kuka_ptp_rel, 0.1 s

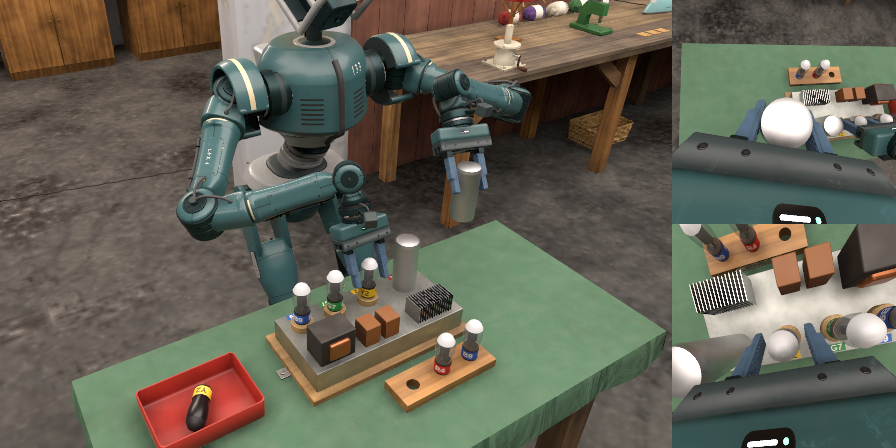R joints 58 36 -61 112 -133 95 62, 497 -141 126, 42 1 -91, 0 -100 -1, 55. L joints 80 34 -64 115 -123 91 56, 514 83 281, 61 -17 -77, -27 -96 0, 50. Torso joints 370. Base. Camera 1270 -708 879, -71 44 -55, 52 85 1

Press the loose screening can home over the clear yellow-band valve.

R: PTP_REL {A1 1.66, A2 0.10, A3 1.34, A4 1.77, A5 2.21, A6 2.73, A7 0.78}
L: PTP_REL {A1 0.50, A2 -2.27, A3 -0.59, A4 -0.85, A5 -0.65, A6 0.76, A7 1.15}
L: GRIP(40.0)
